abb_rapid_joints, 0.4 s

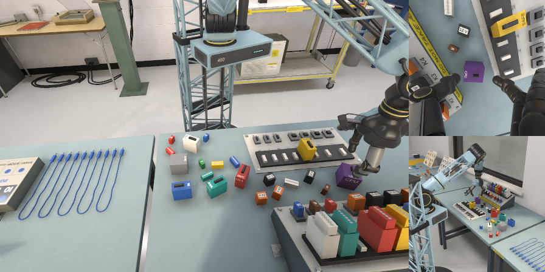R joints 27 57 50 89 -46 59 -100, 794 61 107, -4 3 -100, -72 70 5, 71, tips 0 -48 175, 30 122 159, 0 46 178, -30 122 159. Torso joints 517. Camera 964 -509 585, -67 30 -68, 44 90 -3
MoveAbsJ [27.1,57.3,50.0,88.7,-46.1,58.8,-100.1], vmax, fine, tool0;
g_MoveTo 71.0;
Set_thumb [0.0,-48.4,175.3];
Set_index [30.3,122.4,159.1];
Set_middle [0.0,45.9,177.6];
Set_ring [-30.3,122.0,159.4];
Set_torso [516.9];

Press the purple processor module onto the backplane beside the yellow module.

MoveAbsJ [25.6,58.4,48.6,87.1,-46.6,58.1,-98.2], vmax, fine, tool0;
g_MoveTo 71.4;
Set_thumb [0.0,-49.1,175.3];
Set_index [30.3,126.0,156.6];
Set_middle [0.0,46.1,177.7];
Set_ring [-30.3,125.0,156.5];
